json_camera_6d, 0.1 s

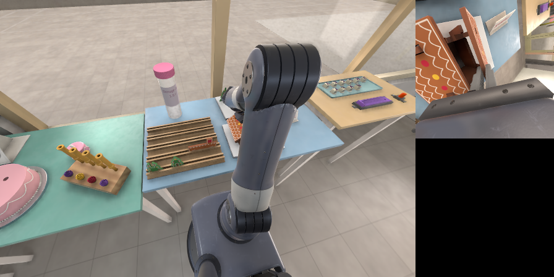R 250 -93 708, 68 33 66, 71 -53 -47, 7. Base. Head -14 53. Camera 668, 0 -60 -80
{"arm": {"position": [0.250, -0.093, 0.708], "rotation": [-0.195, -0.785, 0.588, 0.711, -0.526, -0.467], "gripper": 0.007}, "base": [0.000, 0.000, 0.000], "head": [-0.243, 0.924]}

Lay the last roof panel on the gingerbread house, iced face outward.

{"arm": {"position": [0.246, -0.090, 0.711], "rotation": [-0.195, -0.785, 0.588, 0.711, -0.526, -0.467], "gripper": 0.005}, "base": [0.000, 0.000, 0.000], "head": [-0.242, 0.924]}
